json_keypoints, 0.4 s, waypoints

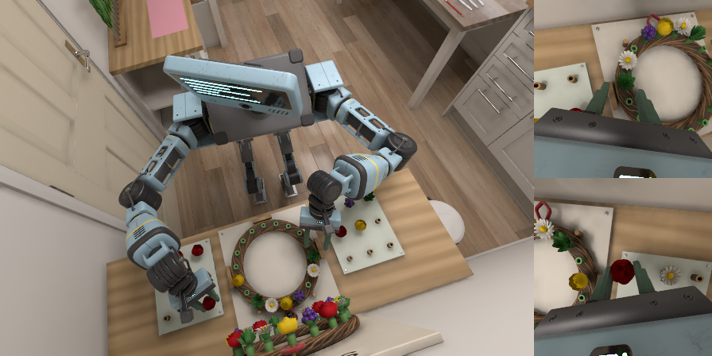R 705 -268 92, 37 18 -91, 43 -90 0, 36. L 609 78 97, 54 -19 -82, -34 -94 -1, 47. Base. Camera 741 -23 910, -43 0 -90, 19 98 -10
{"right": {"points": [660.6, -289.5, 201.5, 693.3, -243.0, 92.2, 717.0, -293.3, 92.0]}, "left": {"points": [543.6, 100.8, 195.1, 597.3, 46.4, 96.7, 619.9, 109.6, 97.0]}, "base": [0.0, 0.0, 0.000]}

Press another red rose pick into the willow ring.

{"right": {"points": [654.3, -194.8, 207.8, 687.9, -152.9, 98.0, 707.9, -194.3, 98.0]}, "left": {"points": [517.9, 183.6, 190.6, 567.6, 125.6, 92.2, 594.5, 187.1, 92.3]}}
